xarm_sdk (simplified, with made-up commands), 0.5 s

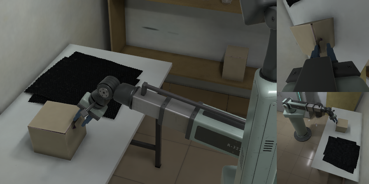R 304 745 900, 12 57 -82, -17 -80 -58, 27. Camera -826 400 1922, 79 9 -61, 9 -100 -2
arm.set_servo_cartesian([303.9, 744.6, 900.5, -144.7, 0.2, -11.9])
arm.set_gripper_position(245)

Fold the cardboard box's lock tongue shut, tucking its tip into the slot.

arm.set_servo_cartesian([303.6, 746.1, 903.4, -149.0, -0.2, -11.9])
arm.set_gripper_position(265)
